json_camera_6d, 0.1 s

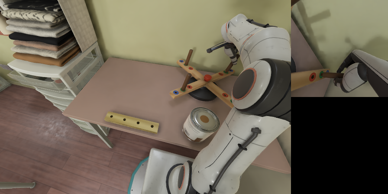R 556 -233 688, 61 60 52, 25 -77 59, 7, tips 22 46 176, 23 85 178, 9 64 89, -14 61 80, -31 59 72. Camera 558, 0 -63 -78
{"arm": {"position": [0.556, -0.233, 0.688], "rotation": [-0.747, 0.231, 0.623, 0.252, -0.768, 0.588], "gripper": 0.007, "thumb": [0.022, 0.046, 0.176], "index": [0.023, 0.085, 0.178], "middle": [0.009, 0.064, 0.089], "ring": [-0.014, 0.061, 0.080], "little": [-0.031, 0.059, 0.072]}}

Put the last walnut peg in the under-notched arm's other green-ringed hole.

{"arm": {"position": [0.555, -0.231, 0.690], "rotation": [-0.749, 0.232, 0.621, 0.253, -0.766, 0.590], "gripper": 0.000, "thumb": [0.023, 0.059, 0.172], "index": [0.024, 0.072, 0.174], "middle": [0.009, 0.063, 0.090], "ring": [-0.014, 0.062, 0.079], "little": [-0.030, 0.059, 0.073]}}
